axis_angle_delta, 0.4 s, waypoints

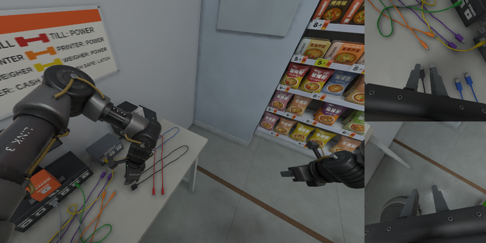R 413 -428 149, 41 7 -91, 17 -99 0, 30. L 417 239 91, -13 45 -89, 96 28 0, 23. Base. Head 0 42. Camera 134 0 684, 74 0 -67, 0 -100 0

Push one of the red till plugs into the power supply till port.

right position: 0.0 0.0 0.0
left position: 0.3 -5.5 -0.6; rotation: 0.02 0.02 1.00 27.2
base: 0.0 0.0 0.0
